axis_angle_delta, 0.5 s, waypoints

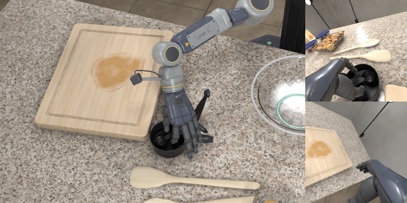R 592 2 256, 0 0 -100, 100 0 0, 96, tips 15 -12 123, 21 106 124, 4 106 125, -13 107 122, -28 104 102. L 689 540 43, 21 4 -98, 6 -100 -3, 65, tips 19 -25 125, 21 -69 125, 4 -139 114, -16 -134 108, -36 -120 90. Camera 905 1315 1264, -14 -59 -80, -93 36 -11

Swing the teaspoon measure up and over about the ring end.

right position: 0.0 0.0 0.0; rotation: 0.71 -0.70 0.09 0.1
left position: -0.1 -0.1 0.0; index: 0.0 0.0 0.0; ring: 0.0 0.0 0.0; little: 0.0 0.0 0.0
